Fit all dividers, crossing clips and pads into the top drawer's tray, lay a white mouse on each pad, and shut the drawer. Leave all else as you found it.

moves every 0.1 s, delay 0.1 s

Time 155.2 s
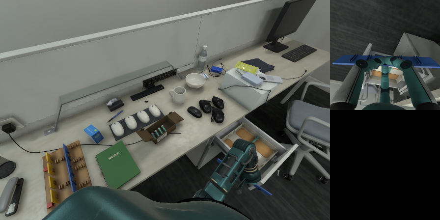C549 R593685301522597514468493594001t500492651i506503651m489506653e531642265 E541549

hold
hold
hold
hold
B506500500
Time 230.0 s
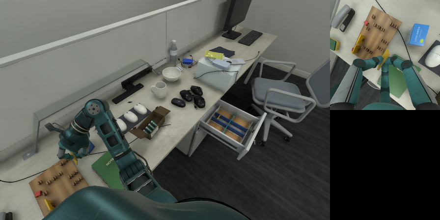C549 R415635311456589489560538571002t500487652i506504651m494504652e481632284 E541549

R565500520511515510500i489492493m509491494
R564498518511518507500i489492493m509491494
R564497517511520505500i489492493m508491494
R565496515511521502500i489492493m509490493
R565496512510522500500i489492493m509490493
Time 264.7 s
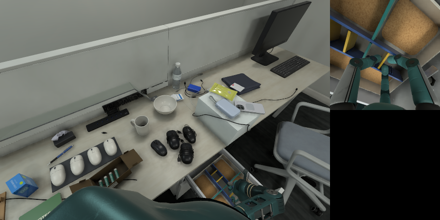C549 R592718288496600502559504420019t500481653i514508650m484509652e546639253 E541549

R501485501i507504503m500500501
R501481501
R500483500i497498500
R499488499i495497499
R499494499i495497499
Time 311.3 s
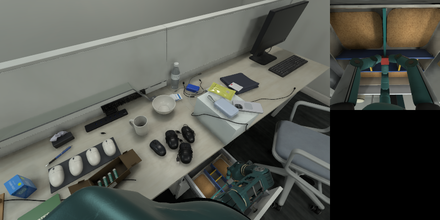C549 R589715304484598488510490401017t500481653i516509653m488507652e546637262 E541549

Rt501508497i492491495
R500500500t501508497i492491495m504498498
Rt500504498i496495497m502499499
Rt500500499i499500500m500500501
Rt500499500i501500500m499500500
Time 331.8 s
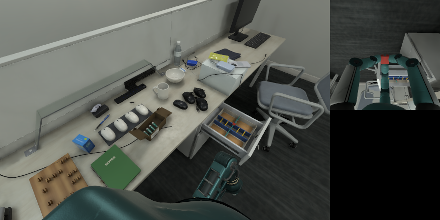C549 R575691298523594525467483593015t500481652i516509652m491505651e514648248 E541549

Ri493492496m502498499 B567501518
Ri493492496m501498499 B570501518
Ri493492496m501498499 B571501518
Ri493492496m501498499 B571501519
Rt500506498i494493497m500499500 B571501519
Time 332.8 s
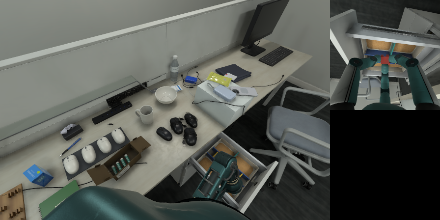C549 R575691298523594525467483593016t500481652i516509652m490506651e513648247 E541549

Ri494494497m500499500 B548501512
Ri494494497m501499500 B542501510
Ri494494497m504498498 B535501508
Rt500504498i496495498m501499499 B527500506
Ri495495498 B519500504
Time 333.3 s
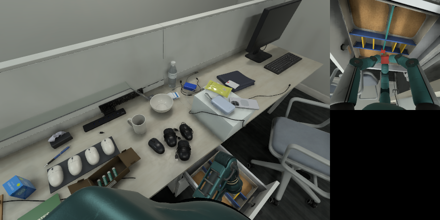C549 R575691298523594525467483593015t500481652i516509653m491505651e515648250 E541549

Rt500505498i494494497m501499499 B511500503
Ri494494497m502499499
Ri494494497
Ri494494497
Ri494494497
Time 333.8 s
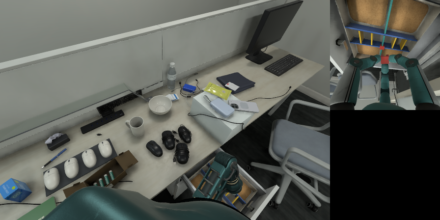C549 R575691298523594525467483593016t500481652i516509653m490505651e516648250 E541549

Ri494494497
Ri494494497
Ri494494497
Ri494494497
Ri494494497
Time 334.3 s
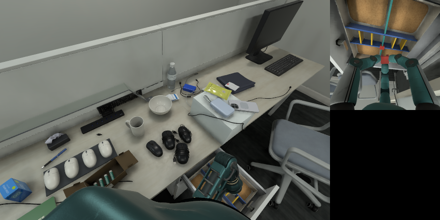C549 R575691298523594525467483593016t500481652i516509653m490505651e516648250 E541549

Ri494494497
R500503500499501501500i494494497
R500512499498503503500i494494497
R499521498496505506500i494494497
R498531497493507510500i494494497
R498534496492508511500i494494497
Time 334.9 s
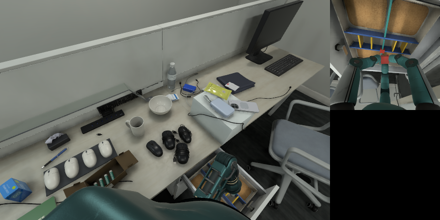C549 R575696298519596521472485595016t500481652i516509653m490505651e517648252 E541549

R498531497492508510500t500506497i494493496
R499524498493507508500t500507497i493493496m502498499
R499516500495505505500i492492495m503498498
R500509500497503503500t500506498i494493496m502498499
R500504500t500505498i495494497m501499500
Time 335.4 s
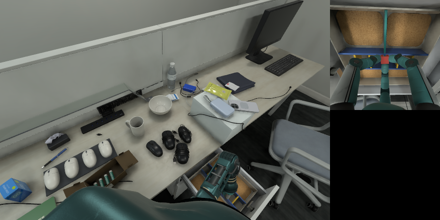C549 R573711296505600506487495599015t500481652i515509653m491505651e526644261 E541549

Ri495494497
R500500500499500500500i495494497
Ri495494497m501499499
R500500500500500500500i495494497
R499501500501500499500i495494497
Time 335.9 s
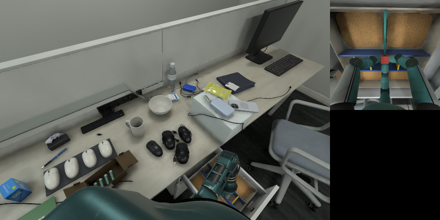C549 R574712296504600504488496599016t500481652i516509653m490505651e526644262 E541549

R499503499503501497500i495494497
R498504499503502496500i495494497
R499504499502501497500i495494497
R500505500i495494497
R501504500i495494497
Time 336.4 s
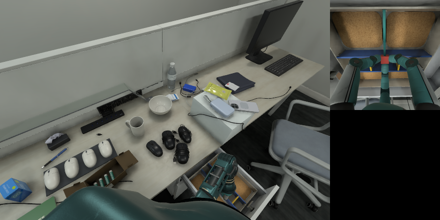C549 R573714296508599508489493599016t500481652i516509653m490506651e524645259 E541549

R501502500i495494497
R500501501i495494497
Ri495494497
Ri495494497
R501501500i495494497
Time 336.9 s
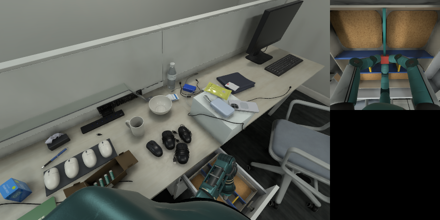C549 R573715296509599508489493599016t500481652i516509653m490506651e524645259 E541549

R502501501i495494497
R502500501i495494497
Ri495494497
Ri495494497
Ri495494497m501499499
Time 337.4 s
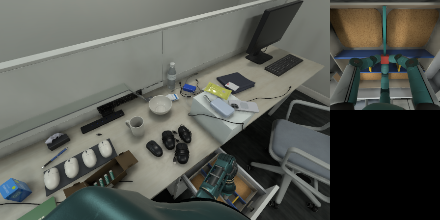C549 R574715296509599508489493599016t500481652i516509653m490506651e525645260 E541549

R499500500t500504498i497496498
Rt500501500i499499500m500499500
Rt500499500i501500500m499500500
Rt500498500i501501500m498501500
Rt500498499i502501499m497501500
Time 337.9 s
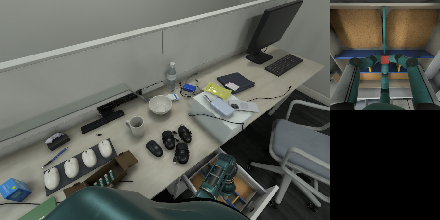C549 R574715296509599508489493599017t500480653i517510653m490506651e524645260 E541549

Rt500497500i502501500m497502501
Rt500496500i503502500m496502500
Rt500498500m493504500
Rt500501500m493504501
Rt500501500
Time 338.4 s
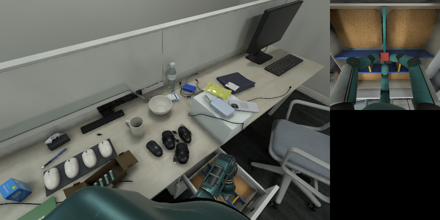C549 R574715296509599508489493599026t500475652i520511653m486508651e524645260 E541549

hold
hold
R501495499497500503500
R501491498494500506500
R502491493494500506500
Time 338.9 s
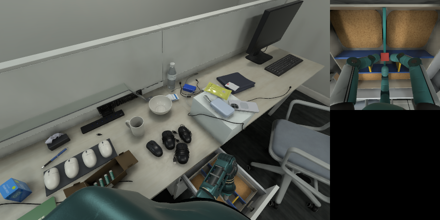C549 R574714296507600506489494599030t500477652i520512653m481511652e525644261 E541549

R503495487496500505500
R504500488
R505503494499500501500
R506503500
R508500504
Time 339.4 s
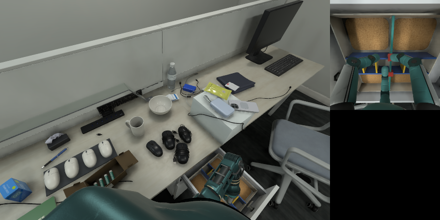C549 R575713291500600500489500599030t500477652i520512653m480511652e529643262 E541549

R507500505
R506500504
R502500502
hold
hold
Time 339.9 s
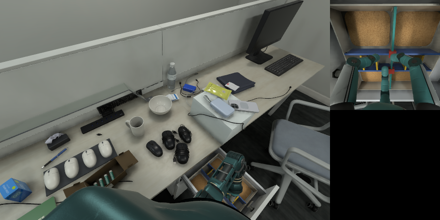C549 R578713293500600500489500599030t500477652i521512653m480511652e531642264 E541549

R500500500
hold
hold
R500501501
R500502501
R500502500
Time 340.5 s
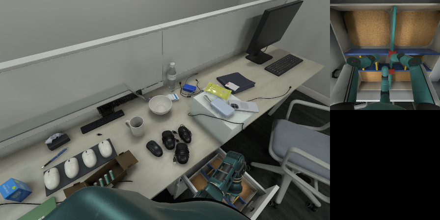C549 R578713293500600500489500599030t500477652i521512653m480511652e531642265 E541549

R501501500501500499500
R501501500
hold
R500500499
R501500500
R500500501
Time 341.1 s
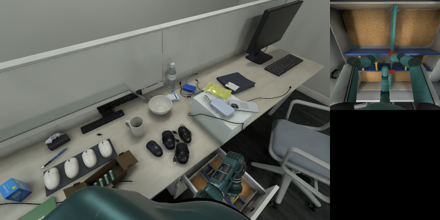C549 R578714293501600501489500599030t500477652i521512653m480511652e531642264 E541549

hold
R498500501
R498500499
R499500498
R501500498
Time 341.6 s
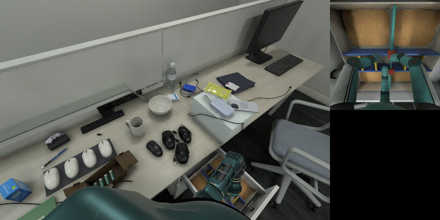C549 R578714293501600501489500599030t500477652i521512653m480511652e531642264 E541549

R502500499
hold
R500500501
R499498501
R499496501
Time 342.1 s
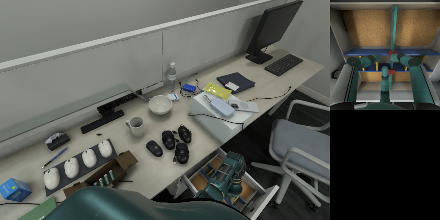C549 R578714293501600500489500599030t500477652i521512653m480511652e531642264 E541549

R500495500
R500495500
hold
hold
hold
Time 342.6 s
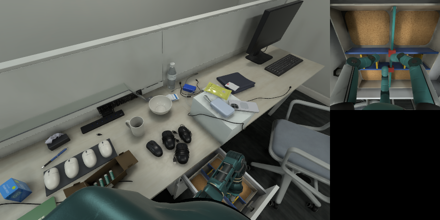C549 R578711293501600500489500599030t500477652i521512653m480511652e531642264 E541549

R500503500
R500506500
R500507500499500501500
R500507500
R500505500
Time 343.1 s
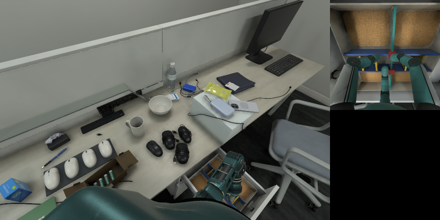C549 R578714293500600500489500599030t500477652i521512653m480511652e532641265 E541549

R500503500
hold
hold
hold
R501495500
R502487500501500498500
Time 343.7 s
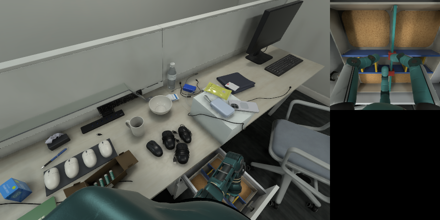C549 R578715293499600500489500599030t500477652i520512652m480511652e532641265 E541549

R501481500503498496500
R499477500506494494500
R498473503508490492500
R498469507509485491500t500497500i502501500m497502500
R496460516508478493500t500492500i507504500m492505500
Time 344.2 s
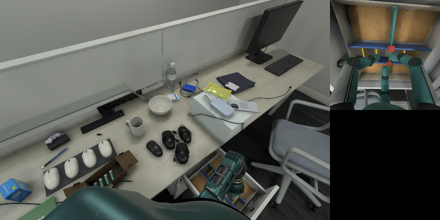C549 R578703294509599510478492597030t500476652i521512653m480511652e523646257 E541549

R493450524506473495500t500487500i512507500m488507500
R491444528506471495500t500484500i515509500m485509500
R490442528507470495500t500482500i516509500m484509500
R489442527507470495500t500486500i512507500m487507500
R488442527508471494500
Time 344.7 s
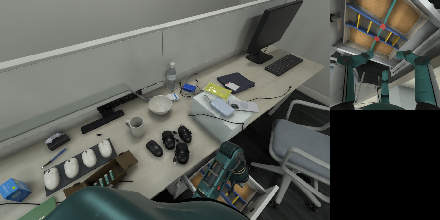C549 R575677306510596526437486576066t500458652i536521653m465520653e521646257 E541549

R485444530508470493500
R482448533506470492500
R477454538504470492500
R471461542502471493500
R465471545500473495500
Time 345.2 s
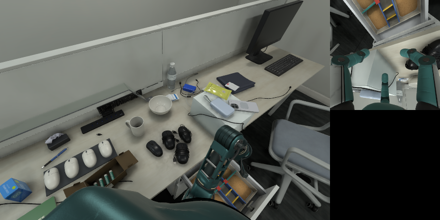C549 R565648324504591541405491529083t500450652i543525653m457525652e524643267 E541549

R460480546497475497500
R455489545494477499500
R451495541493480499500
R447501537492482499500
R443504533491484500500
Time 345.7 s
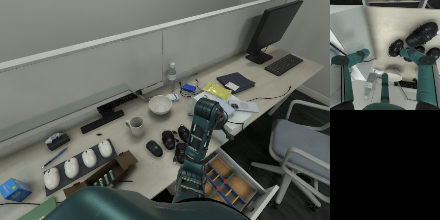C549 R539639349491595531402497481083t500450652i543525653m457525652e516633288 E541549

R440506528490485499500
R439507523490487498500
R437506517490487496500
R436505513491488495500
R434502508492489494500
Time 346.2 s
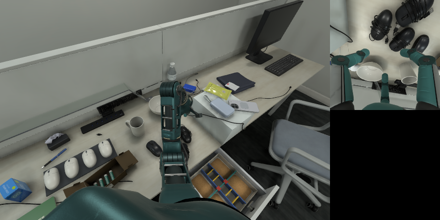C549 R506642361491599508410495457083t500450652i543525653m457525652e499625298 E541549

R434500504493489493500
R434497500495489493500
R434495496498490494500
R435495491501492495500
R435496487503493496500
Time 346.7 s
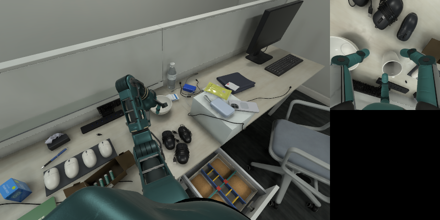C549 R474642362502600498419501442083t500450652i543525653m457525652e481618300 E541549

R436499482505494500500
R439502479507495503500
R442505476509496506500
R446506475509497508500
R459506478507498508500
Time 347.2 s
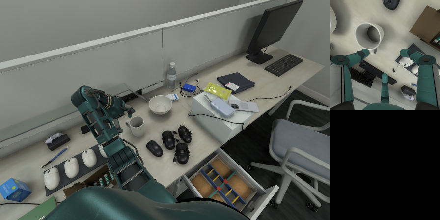C549 R440642352502600509425507434083t500450652i543525653m457525652e464617291 E541549

R473504484505499506500
R487502492503499504500
R496501498
hold
hold
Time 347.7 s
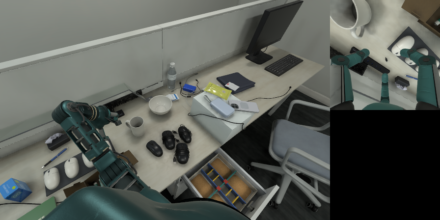C549 R427644345492598518426507433083t500450652i543525653m457525652e460620283 E541549

hold
hold
B500500504
B500500514
B500500529
R499500499 B500500544
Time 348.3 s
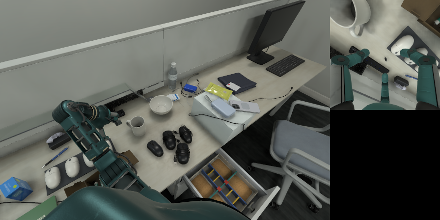C549 R427644345492598518426506433083t500450652i543525653m457525652e460620284 E541549

B500500557
R499500499 B500500565
B500500571
B500500573
B500500570
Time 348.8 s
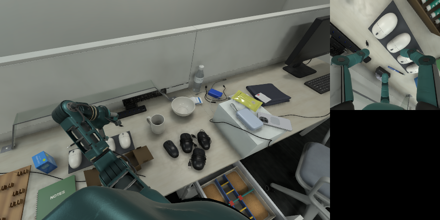C549 R427644345492598518426506433083t500450652i543525653m457525652e459620282 E541549

B500500565
B500500557
B500500546
B500500531
B500500516
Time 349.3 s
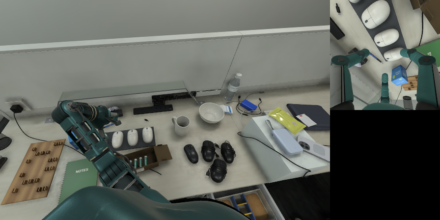C549 R427644345492598518426506433083t500450652i543525653m457525652e460620283 E541549

R502500501 B499500500
B497500483
B494500466
R501499500 B492500452
R501499500500501500500 B490501441
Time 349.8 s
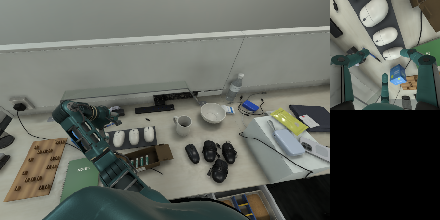C549 R427644345492598518426506433083t500450652i543525653m457525652e460620283 E541549

B488501434
B487501430
B487501430
B488501433
B490501441
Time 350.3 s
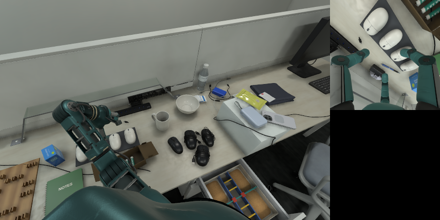C549 R427644346492598518426506433083t500450652i543525653m457525652e460620284 E541549

B492501452
B494500466
B496500482
R499500499
hold
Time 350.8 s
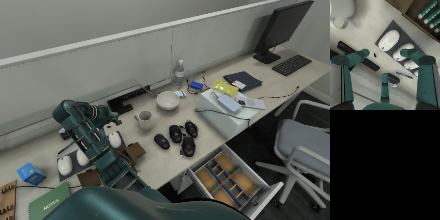C549 R427644346492598518426506433083t500450652i543525653m457525652e460620284 E541549

hold
R500500500
R500500500500499500500
hold
hold
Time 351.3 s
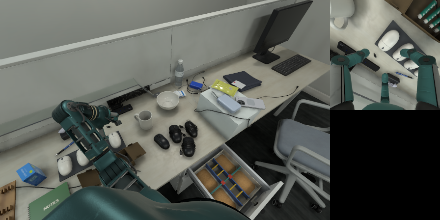C549 R427644345492598518426506433083t500450652i543525653m457525652e460620284 E541549

R500509501497502499500
R500519502494505498500
R500526502491508497500
R499528502489509497500
R500522502491507497500
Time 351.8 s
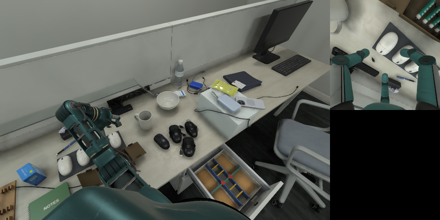C549 R427651346496599510422503437083t500450652i543525653m457525652e459618286 E541549

R500514500494505498500
R500507499497503499500
hold
hold
hold
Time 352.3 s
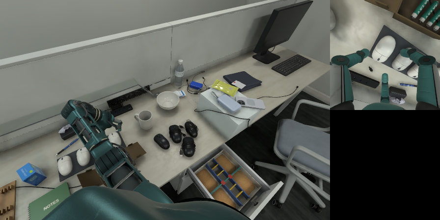C549 R427658346500600500417500444083t500450652i543525653m457525652e458613290 E541549

R500508499500502500500
R499516498500504500500
R499521498500504500500
R499520499501504500500
R499518499
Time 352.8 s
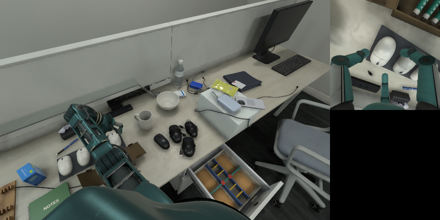C549 R427666345500600500414500449083t500450652i543525653m457525652e458613289 E541549

R499515499
R500514499
R500513500
R501511500
R500507500
